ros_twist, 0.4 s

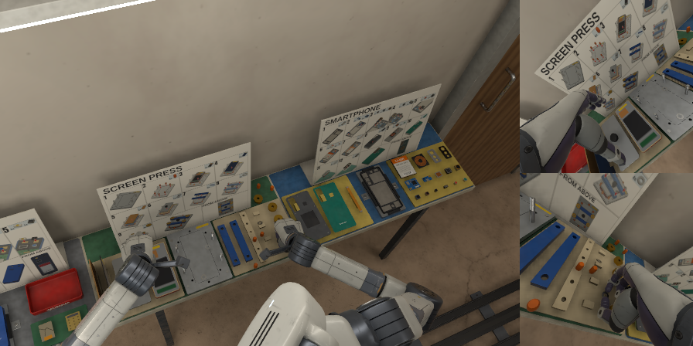R 458 -241 11, 4 -1 -100, 98 -17 4, 3, tips 18 33 106, 19 59 108, 6 44 64, -10 42 57, -22 41 52. L 480 150 172, 0 0 -100, -99 17 0, 96, tips 15 12 123, 21 -106 124, 4 -106 125, -13 -107 122, -28 -104 102. Base. Camera -12 158 1404, 44 -27 -86, -40 -91 8

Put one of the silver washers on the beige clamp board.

right_twist: {linear: {x: -0.001, y: -0.002, z: -0.005}, angular: {x: 0.00, y: 0.00, z: 0.00}}
right_gripper: {position: 0.000}
right_thumb: {thumb_x: 0.000, thumb_y: 0.000, thumb_z: 0.000}
right_index: {index_x: 0.000, index_y: 0.000, index_z: 0.000}
right_middle: {middle_x: 0.000, middle_y: 0.000, middle_z: 0.000}
right_ring: {ring_x: 0.000, ring_y: 0.000, ring_z: 0.000}
right_little: {little_x: 0.000, little_y: 0.000, little_z: 0.000}
left_twist: {linear: {x: 0.000, y: 0.000, z: 0.000}, angular: {x: 0.00, y: 0.00, z: 0.00}}
left_gripper: {position: 0.096}
left_thumb: {thumb_x: 0.000, thumb_y: 0.000, thumb_z: 0.000}
left_index: {index_x: 0.000, index_y: 0.000, index_z: 0.000}
left_middle: {middle_x: 0.000, middle_y: 0.000, middle_z: 0.000}
left_ring: {ring_x: 0.000, ring_y: 0.000, ring_z: 0.000}
left_little: {little_x: 0.000, little_y: 0.000, little_z: 0.000}
cmd_vel: {linear: {x: 0.000, y: 0.000}, angular: {z: 0.000}}
